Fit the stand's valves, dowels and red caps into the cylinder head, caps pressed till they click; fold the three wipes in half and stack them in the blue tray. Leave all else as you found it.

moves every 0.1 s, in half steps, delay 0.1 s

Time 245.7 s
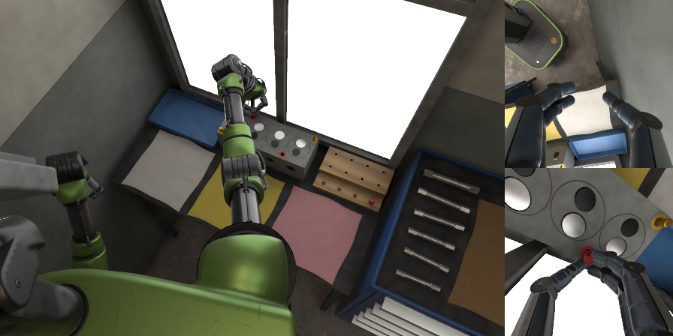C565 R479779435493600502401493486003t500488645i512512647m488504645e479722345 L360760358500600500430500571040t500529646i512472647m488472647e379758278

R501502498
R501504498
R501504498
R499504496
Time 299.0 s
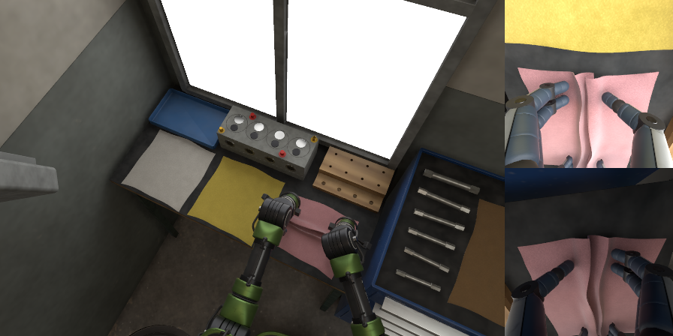C565 R548809326500600499455499411043t500475643i512534646m488535646e563758228 L507809346500600499551501586039t500524642i512468645m488468645e468758252

Rt500481503i500510501m500509501 Lt500520504i500487502m500488502
R500500500500500500500i500513501m500512501 L500500500500500500500i500484502m500485502
Ri500512501m500511501 L499502496t500512501i500485501m500486501
Rt500495500i500510501m500510500 Lt500508500i500487500m500487500
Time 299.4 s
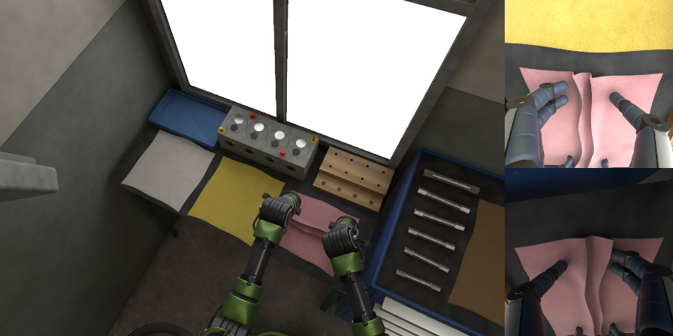C565 R548809327499600499455499411067t500459646i512543647m488543647e563757228 L508809347500600499551501586067t500542646i512458647m488458647e468758252

R498502494t500495500i500507500m500506500 Lt500506499
Ri500505500 Lt500506499
Rt500499500i500504500m500497500 Li500497500
Rm500495500 Lt500499500i500499500m500499499
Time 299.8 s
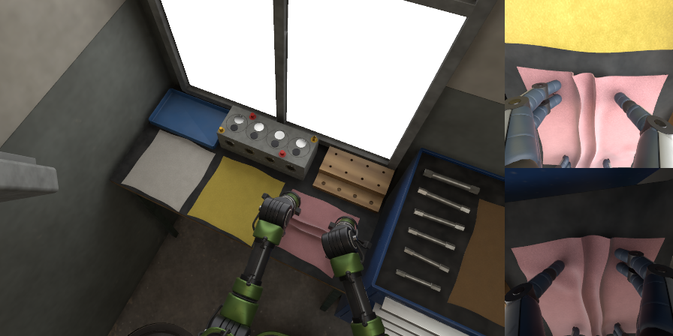C565 R548809327500600499455499411075t500455646i512545647m488548647e563758228 L508809347500600499551501586079t500548645i512452647m488452647e468758252

Ri500503500 Lt500497500m500500499
Ri500502500 Li500501500m500501499
R499498498t500501500m500498500 L499498496t500497500i500502500m500504500
R499492498i500502500 L499492496t500497501m500505501
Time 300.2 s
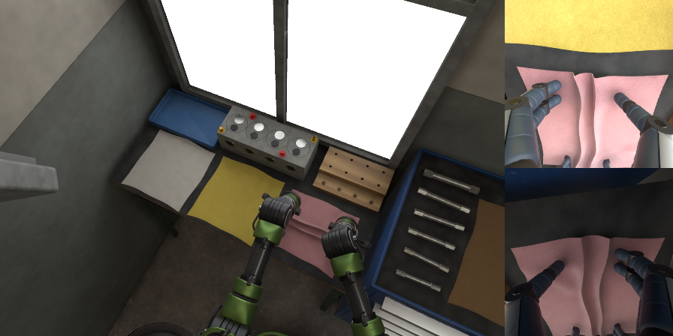C565 R548809326500600499455499411073t500455646i512545647m488544647e563758228 L508809347500600499551501586076t500546645i512453646m488453646e468758251

R499484498i500501500m500498500 L499484498i500503501
R501478498i500499500m500499500 L500478500502500499500t500499500i500503500
R502476499i500497500 L502476501i500503500m500501500
R502478501 L503478505t500501500
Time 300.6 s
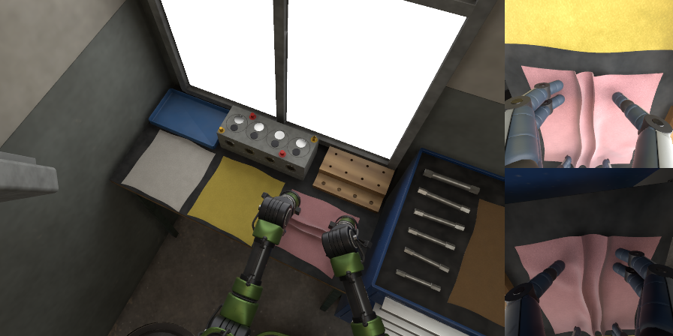C565 R548806326500600499455499411071t500456646i512545647m488543647e563758228 L508806347500600500551500586070t500543645i512456647m488457647e468758251

R503480503 L504480507
R503484505 L505482511
R503486505 L505486509
R503490503 L503490505
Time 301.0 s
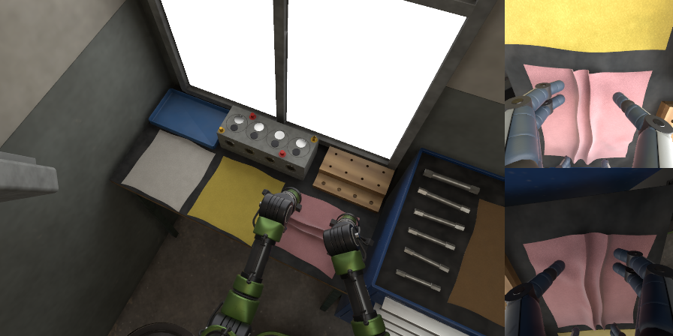C565 R548803328500600499455499411071t500456646i512544647m488543647e563757229 L508803349500600500551500586071t500544646i512457647m488457647e468758253

hold
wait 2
Rt500501500i500499500m500499500 Lt500499500i500501500m500501500
Rt500509500i500491500m500491500 Lt500491500i500509500m500509500
Rt500512500i500488500m500488500 Lt500488500i500512500m500512500
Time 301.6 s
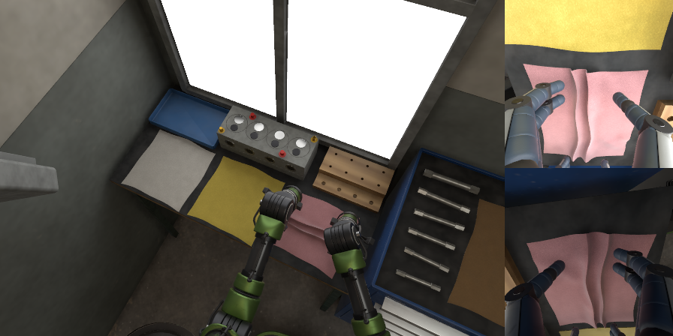C565 R549803328500600499455499411069t500456646i512543647m488542647e563757229 L509803349500600500551500586070t500544646i512457647m488458647e469758254

Rt500512500i500488500m500488500 Lt500488500i500512500m500512500
Rt500512500i500488500m500488500 Lt500488500i500512500m500512500
Rt500512500i500488500m500488500 Lt500488500i500512500m500512500
Rt500505500i500495500m500496500 Lt500495500i500504500m500504500
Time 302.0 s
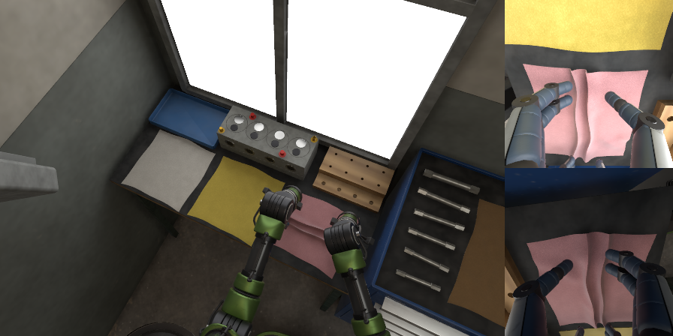C565 R549803328500600499455499411040t500472646i512529647m488528647e563757229 L509803349500600500551500586040t500529646i512472647m488472647e469758254

Rt500507498i500495499m500495499 Lt500493498i500505499m500505499
Rt500504500i500496500m500496500 Lt500496500i500504500m500504500
Rt500506499i500496499m500495499 Lt500493498i500505499m500505499
Rt500512496i500490497m500490497 Lt500487496i500510497m500510497
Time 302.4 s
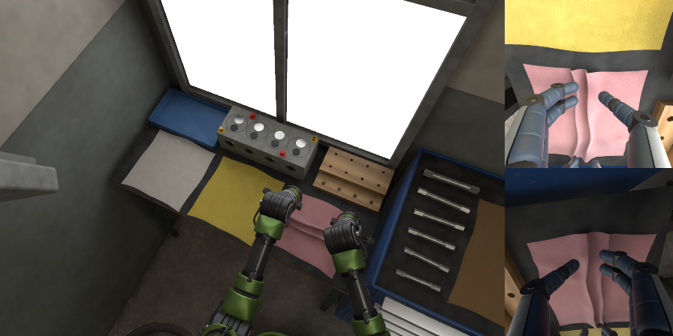C565 R549803328500600499455499411025t500479645i512522646m488521646e563757229 L509803349500600500551500586026t500521645i512478646m488479646e469758254

Rt500502500i500498500m500498500 Lt500498500i500502500m500502500
Rt500506498i500494499m500495499 Lt500495499i500505499m500505499
Rt500494503i500502502m500503502 Lt500507503i500497502m500497502
Ri500502501
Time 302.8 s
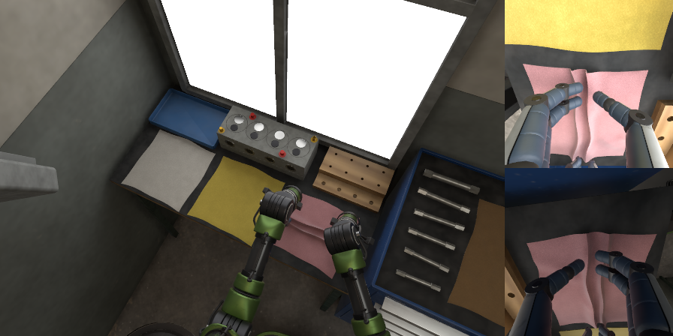C565 R549803328500600499455499411013t500486643i512516645m488516645e563757229 L509803349500600500551500586013t500514644i512484645m488484645e469758254

Rt500494502
hold
hold
hold
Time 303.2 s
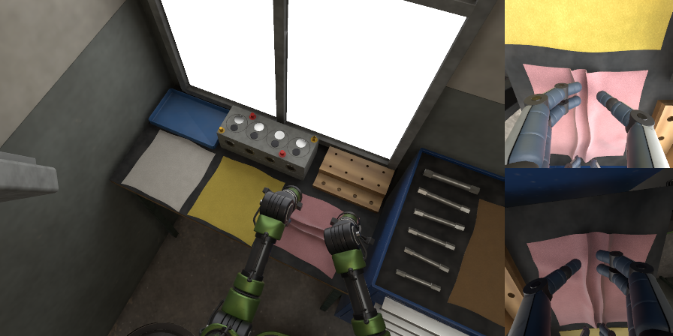C565 R549803328500600499455499411022t500480646i512519646m488518647e563757229 L509803349500600500551500586022t500520646i512481647m488481647e469758254

R502500499 L502500501
R502502501 L503502503
R503506505502500499500 L504506507
R503508505 L504508507
R503510503 L503510505
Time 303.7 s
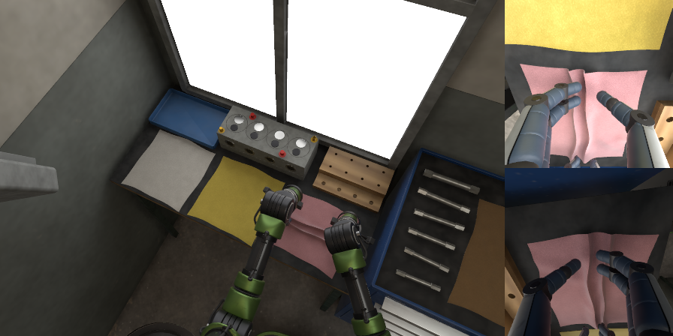C565 R549804329500600500455500411022t500480646i512519646m488518647e563757230 L509804350500600500551500586022t500520646i512481647m488481647e469757255

R502512501 L502510501
R502512499 L500512500
R499514498 L499514498
R499512498 L499514498
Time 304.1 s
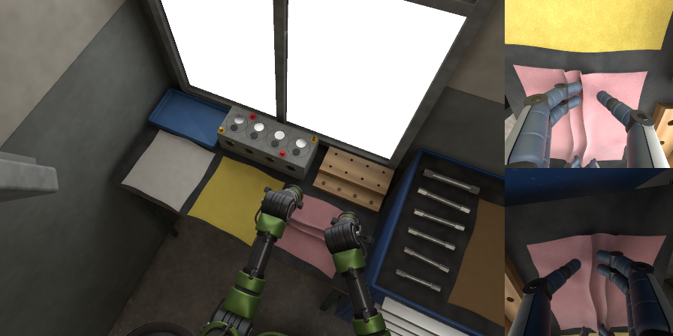C565 R549806329500600500455500411022t500480646i512519646m488518647e563757230 L509806351500600500551500586022t500520646i512481647m488481647e469757255

R499512498 L499512498
R499510498 L499510498
R499508498
L501504498
